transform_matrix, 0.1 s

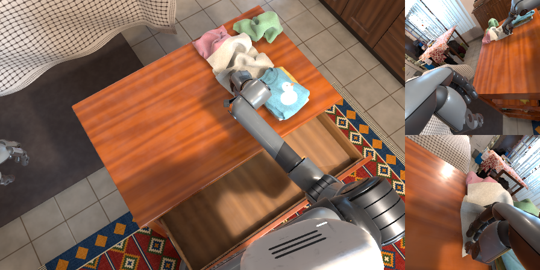R 584 -309 775, 3 -2 -100, 95 -31 4, 8, tips 17 38 121, 25 61 123, 6 63 124, -14 64 121. L 553 364 1067, 1 0 -100, -62 78 -1, 29, tips 16 -24 123, 26 -69 124, 6 -70 125, -15 -70 121. Base. Camera 143 74 1834, 32 -17 -93, -50 -87 -1
right matrix: 0.306 0.951 0.034 0.584 0.952 -0.305 -0.016 -0.309 -0.005 0.037 -0.999 0.775; gripper: 0.008; thumb: 0.017 0.038 0.121; index: 0.025 0.061 0.123; middle: 0.006 0.063 0.124; ring: -0.014 0.064 0.121
left matrix: -0.781 -0.624 0.014 0.553 -0.624 0.781 0.001 0.364 -0.012 -0.008 -1.000 1.067; gripper: 0.029; thumb: 0.016 -0.024 0.123; index: 0.026 -0.069 0.124; middle: 0.006 -0.070 0.125; ring: -0.015 -0.070 0.121
base: 0.000 0.000 0.000

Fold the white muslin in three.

right matrix: 0.306 0.951 0.029 0.584 0.952 -0.306 -0.016 -0.309 -0.006 0.032 -0.999 0.770; gripper: 0.017; thumb: 0.017 0.032 0.123; index: 0.026 0.066 0.125; middle: 0.006 0.065 0.124; ring: -0.014 0.060 0.121
left matrix: -0.781 -0.624 0.013 0.554 -0.624 0.781 0.002 0.364 -0.011 -0.007 -1.000 1.067; gripper: 0.030; index: 0.025 -0.069 0.124
